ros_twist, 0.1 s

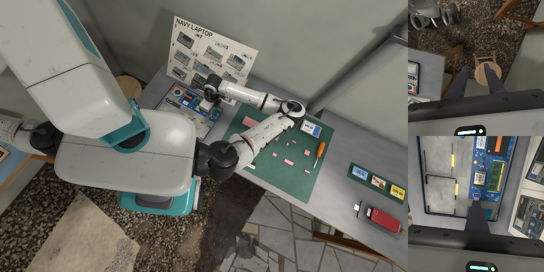R 367 -191 34, 1 1 -100, 90 -43 0, 0. L 340 401 216, 0 0 -100, -1 100 0, 42. Base. Camera -73 -191 940, 33 1 -95, 12 -99 3

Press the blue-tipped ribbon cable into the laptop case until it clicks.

right_twist: {linear: {x: 0.000, y: 0.009, z: -0.024}, angular: {x: 0.00, y: 0.00, z: 0.00}}
right_gripper: {position: 0.000}
left_twist: {linear: {x: 0.000, y: 0.000, z: 0.000}, angular: {x: 0.00, y: 0.00, z: 0.00}}
left_gripper: {position: 0.042}
cmd_vel: {linear: {x: 0.000, y: 0.000}, angular: {z: 0.00}}
